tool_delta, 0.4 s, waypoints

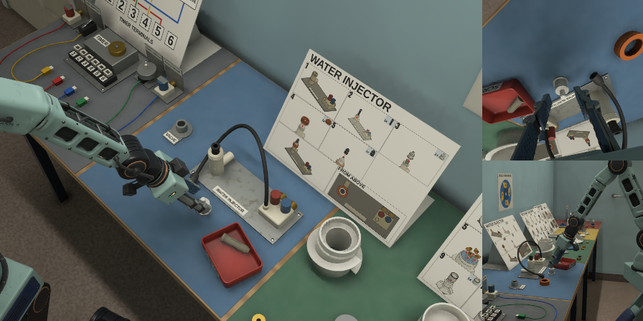R -102 1083 675, 41 89 22, -46 -1 89, 50. Base. Camera 1149, 0 81 59, 100 0 0

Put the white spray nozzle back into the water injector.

R507499533500500500500 B500500500
